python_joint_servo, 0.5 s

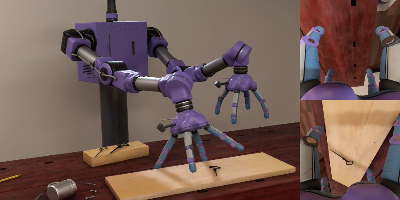R joints 66 4 27 26 -85 -101, 883 -322 44, 35 -3 -94, -49 85 -21, 195, tips 0 -110 179, 146 0 157, 0 109 179, -146 0 158. L joints 55 -12 58 53 -155 89, 724 154 114, -3 8 -100, -95 -31 0, 195, tips 0 110 179, 109 -1 179, 0 -110 179, -110 0 179. Camera 1701 -1287 490, -73 67 -18, 68 73 -3
right.servo_j([1.143, 0.076, 0.463, 0.457, -1.484, -1.758])
right.gripper.move(0.195)
right.move_thumb(0.000, -0.110, 0.179)
right.move_index(0.146, 0.000, 0.157)
right.move_middle(0.000, 0.109, 0.179)
right.move_ring(-0.146, 0.000, 0.158)
left.servo_j([0.953, -0.208, 1.019, 0.934, -2.702, 1.552])
left.gripper.move(0.195)
left.move_thumb(0.000, 0.110, 0.179)
left.move_index(0.109, -0.001, 0.179)
left.move_middle(0.000, -0.110, 0.179)
left.move_ring(-0.110, 0.000, 0.179)

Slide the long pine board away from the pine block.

right.servo_j([1.096, 0.077, 0.576, 0.487, -1.562, -1.723])
right.gripper.move(0.188)
right.move_thumb(0.000, -0.098, 0.179)
right.move_index(0.145, 0.000, 0.158)
right.move_middle(-0.001, 0.110, 0.179)
left.servo_j([0.953, -0.207, 1.019, 0.935, -2.704, 1.553])
left.move_index(0.110, -0.001, 0.179)
